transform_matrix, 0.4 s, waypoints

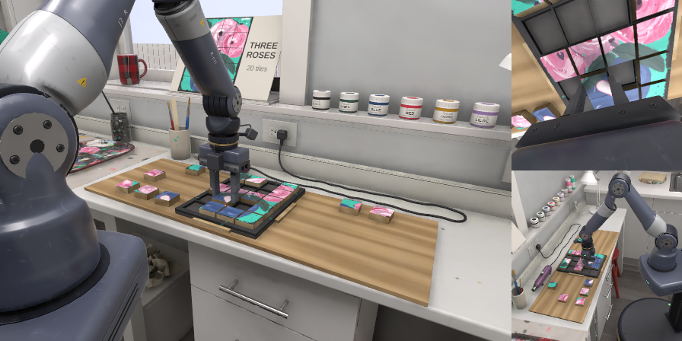R 450 -194 44, 0 -1 -100, -50 -87 0, 44. Base. Camera -275 -266 381, 94 0 -35, 0 -100 1
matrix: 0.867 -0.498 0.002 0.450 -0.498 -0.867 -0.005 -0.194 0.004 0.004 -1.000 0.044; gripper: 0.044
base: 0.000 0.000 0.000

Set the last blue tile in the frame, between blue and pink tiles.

matrix: 0.867 -0.498 0.002 0.450 -0.498 -0.867 -0.005 -0.194 0.005 0.004 -1.000 0.038; gripper: 0.034
